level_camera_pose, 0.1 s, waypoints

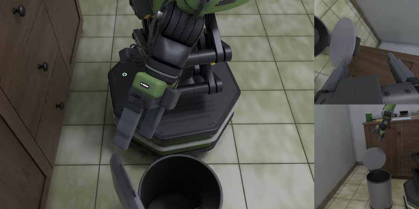R -41 512 300, -37 73 -58, -40 -68 -61, 94. Camera 1221, 0 81 59, 100 0 0
R490628325463573442460432439094

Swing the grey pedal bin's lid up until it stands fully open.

R490627325463573443460432439094
